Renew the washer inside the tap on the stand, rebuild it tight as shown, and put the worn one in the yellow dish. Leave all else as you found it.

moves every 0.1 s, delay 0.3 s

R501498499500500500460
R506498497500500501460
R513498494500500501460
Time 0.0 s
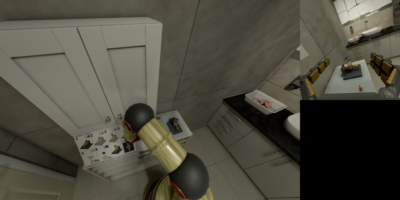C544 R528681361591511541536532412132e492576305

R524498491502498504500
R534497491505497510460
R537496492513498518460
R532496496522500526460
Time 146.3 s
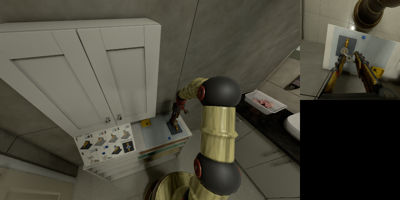C544 R560689388499600500422499437035e553551309

R503508499500493500500
R501502499500498500500
R500498499
hold
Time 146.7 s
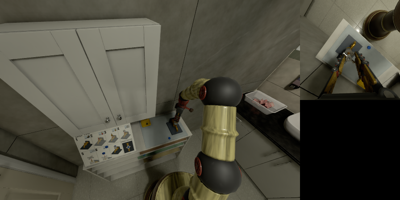C544 R564692388500600500452500413035e555552310

hold
hold
R501505500500499500500
R501511500500497500500
R500515500
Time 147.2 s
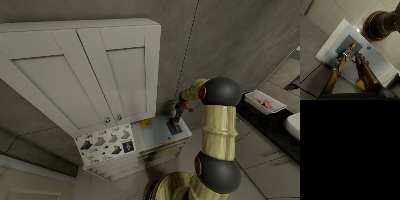C544 R564692388500600500452500412035e555553311

R500514500501499500500
R500512499
R501509499
R501504499
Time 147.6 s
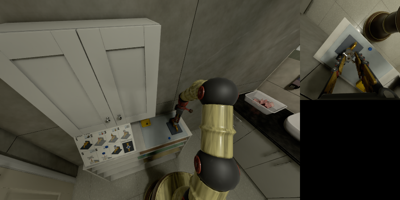C544 R564697388500600500454500411035e556555313

hold
hold
R501500499500500500515
hold
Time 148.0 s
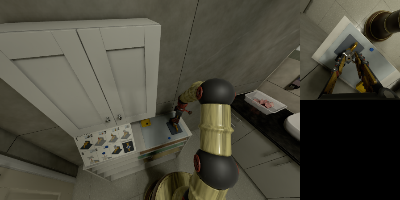C544 R564701389500600500455500411035e556557316

hold
hold
hold
hold
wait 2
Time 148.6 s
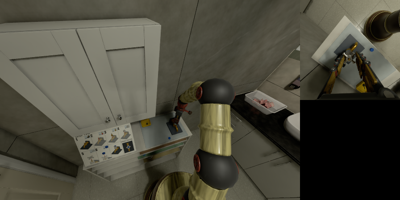C544 R564701389500600500455500411045e556557316

hold
R500487500
R500475498500499500485
R497473493500494500500
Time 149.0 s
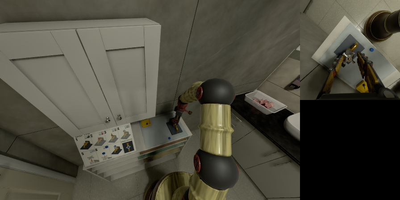C544 R564701388500600500455500411050e556557315

R492481485500487500500
R486497477500478500500
R482513469500471500500
R480526465499467500500
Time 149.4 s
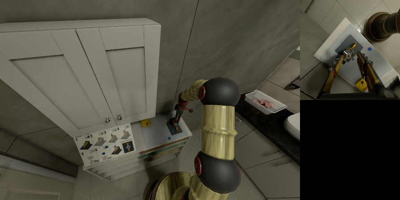C545 R564695388500600501456501410050e555553310

R480533465499467501500
R481538467500468501500
R483541469500471500500
R487541474500477500500
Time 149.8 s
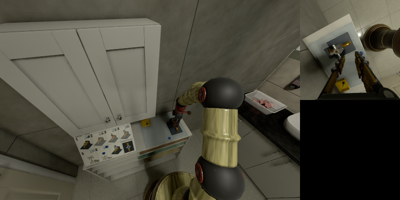C544 R557698376501600500497500400035e552550307

R490538482500484501500
R495530489500491501500
R499519495501496500500
R501508497
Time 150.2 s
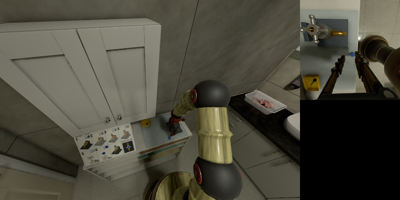C544 R550714365501600500536500407035e548556312

hold
hold
hold
R501506500
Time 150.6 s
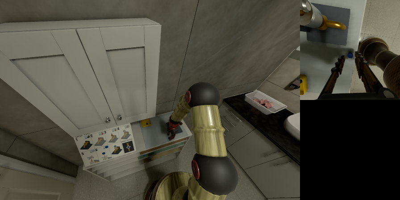C544 R547726361500600500547500412035e548562317

R501513500499500501500
R501514499
R501510499500500500464
R501504499
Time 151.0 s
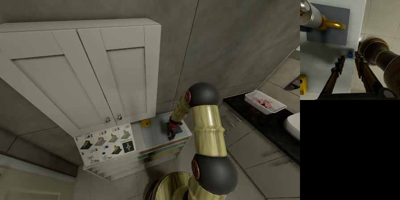C544 R547727361500600500547500412035e548562318

hold
hold
hold
hold
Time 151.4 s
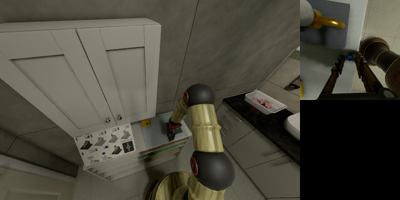C544 R547732361500600499547499412035e548566321

hold
hold
hold
R501494499
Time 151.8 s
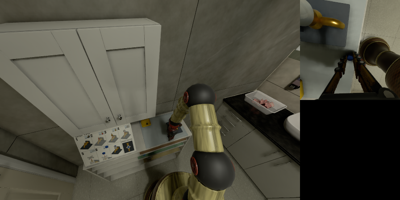C544 R548732361500600500547500412021e548566321

R501487499
R502475501500499500500
R504464505500497500500
R507455511500493500500
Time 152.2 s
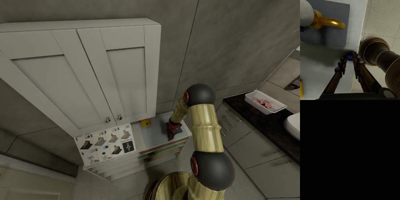C544 R548731361500600499547500412020e548566321

R511449518500489501500
R515448524499486501500
R518451529499483500500
R520455533500481500500
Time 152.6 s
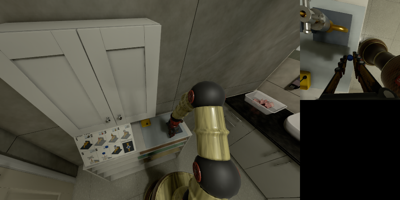C544 R549718363500600500551500414020e549557312

R521458535500480500500
R521465534500480500500
R520474531500481500500
R515488523501486500500
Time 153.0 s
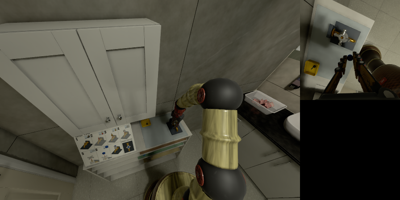C544 R556697375499600500570500429020e552550306

R509499514501491500500
R504502505
hold
R500499498
